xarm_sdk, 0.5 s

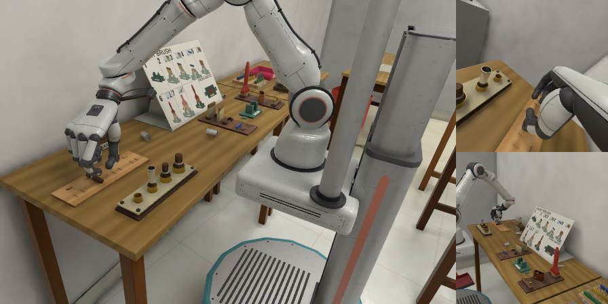R 499 354 48, -12 16 -98, -21 96 18, 14, tips 24 42 155, 25 92 156, 9 62 105, -14 57 94, -31 56 84. Base. Camera -88 844 535, 36 -79 -49, -89 -45 8
arm.set_servo_cartesian([499.2, 353.7, 48.2, 169.6, -4.6, -166.7])
arm.set_gripper_position(86)
arm.move_thumb(24.2, 41.6, 154.7)
arm.move_index(24.8, 91.5, 156.3)
arm.move_middle(9.0, 61.8, 105.4)
arm.move_ring(-14.1, 56.7, 93.5)
arm.move_little(-30.6, 55.9, 84.4)
base.move(0.0, 0.0, 0.0)

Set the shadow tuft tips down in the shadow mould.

arm.set_servo_cartesian([532.8, 353.4, 31.3, 178.2, -17.8, -179.2])
arm.move_thumb(24.2, 42.1, 154.4)
arm.move_index(24.6, 91.4, 156.0)
arm.move_middle(9.0, 62.1, 105.1)
arm.move_ring(-14.6, 56.9, 93.5)
arm.move_little(-30.0, 55.5, 85.1)
base.move(-0.1, 0.1, 0.0)
